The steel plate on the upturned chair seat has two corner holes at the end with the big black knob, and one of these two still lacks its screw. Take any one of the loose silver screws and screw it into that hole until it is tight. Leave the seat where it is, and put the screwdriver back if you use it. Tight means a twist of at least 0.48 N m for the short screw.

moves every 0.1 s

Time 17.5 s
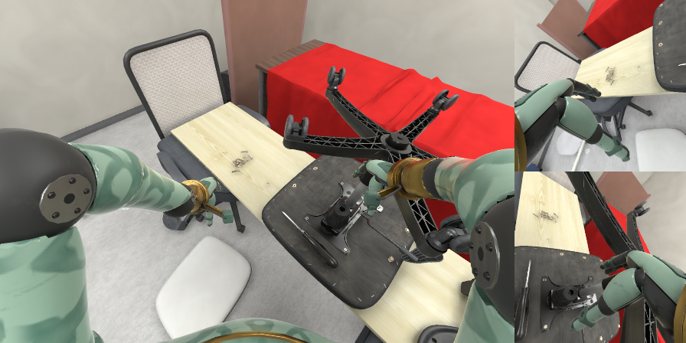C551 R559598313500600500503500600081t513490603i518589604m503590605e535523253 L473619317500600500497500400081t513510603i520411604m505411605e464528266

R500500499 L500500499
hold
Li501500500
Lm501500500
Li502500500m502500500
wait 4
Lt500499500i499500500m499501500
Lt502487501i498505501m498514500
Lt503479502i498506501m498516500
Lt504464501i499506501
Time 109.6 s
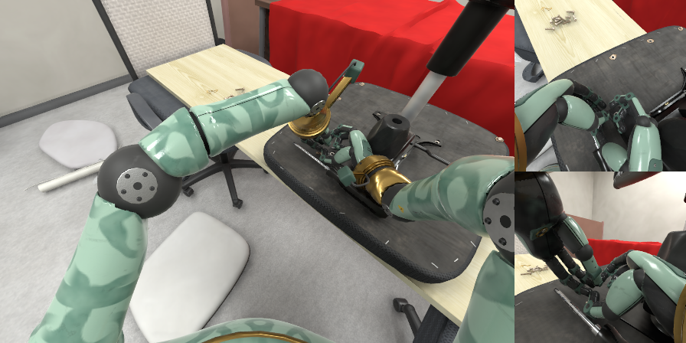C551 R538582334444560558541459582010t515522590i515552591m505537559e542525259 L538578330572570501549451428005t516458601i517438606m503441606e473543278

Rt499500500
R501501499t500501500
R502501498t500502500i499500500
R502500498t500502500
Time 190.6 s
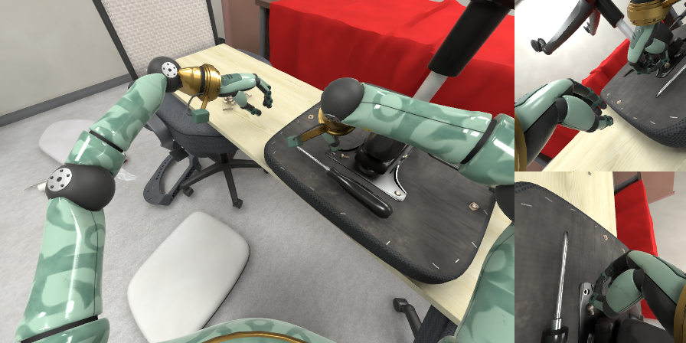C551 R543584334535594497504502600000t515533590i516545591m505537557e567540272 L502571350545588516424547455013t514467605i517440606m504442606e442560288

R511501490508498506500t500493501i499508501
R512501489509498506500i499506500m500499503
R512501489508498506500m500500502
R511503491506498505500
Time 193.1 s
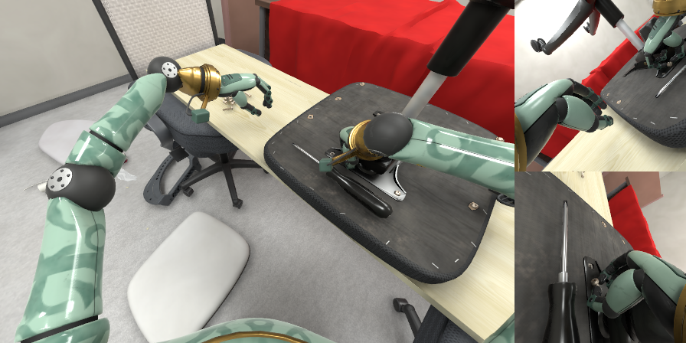C551 R551589329523597505501494600000t515531591i516548592m506537563e582543264 L502571351545588516424547455013t514467605i517440606m504442606e442560288

R500501499496501500500t500502500i500495500
R500501499497501500500t500502500
Rt500500499i500499499
Rt500502498i500498498m500500498
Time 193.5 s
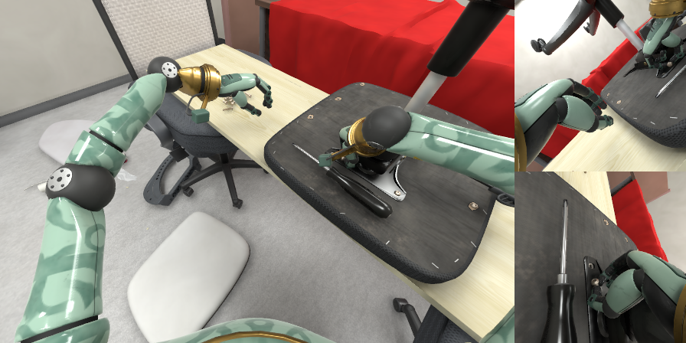C551 R551589329523597501502498600000t515531591i516546592m506537563e581543266 L502571351545588517424547455013t514467605i517440606m504442606e442560288

Rm500500497
Rt501504498i501496498
Rm500500497
R500501499m500500497
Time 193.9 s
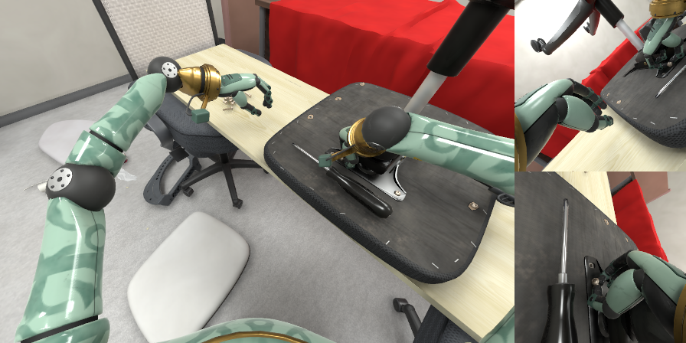C551 R551589329523597501502498600000t515531590i516546591m506537559e581543266 L502571351545588516424547455013t514467605i517440606m504442606e442560288

Rt500503499i500497499
Rm500500497
hold
Rm500500497
hold
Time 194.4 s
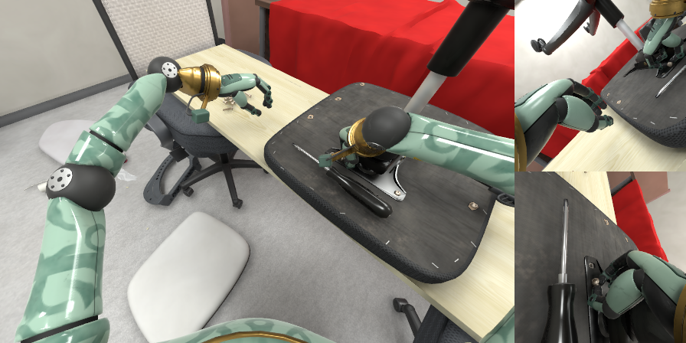C551 R551589329523597501502498600000t515531590i516546591m506537556e581543266 L502571351545588516424547455013t514467605i517440606m504442606e442560288

hold
R500500499
R499499499
R498498500
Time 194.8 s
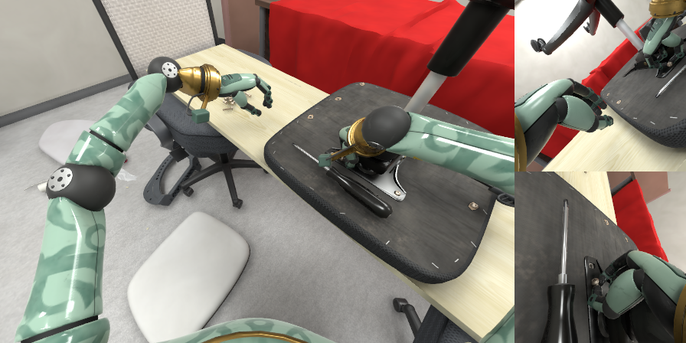C551 R551589329523597501502498600000t515531590i516546591m506537554e581543266 L502571351545588516424547455013t514467605i517440606m504442606e442560288

R496498501t500502499i500498499
R494499501m500500501
R492499503m500500502
R491499505
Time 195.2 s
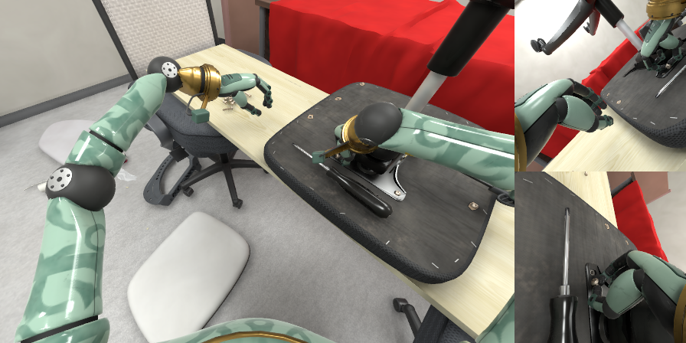C551 R549589330523597501503498600000t515531590i516546592m506537555e579542267 L502571351545588516424547455013t514467605i517440606m504442606e442560288

R490500506m500500502
R490500508
R490500509
R489500509
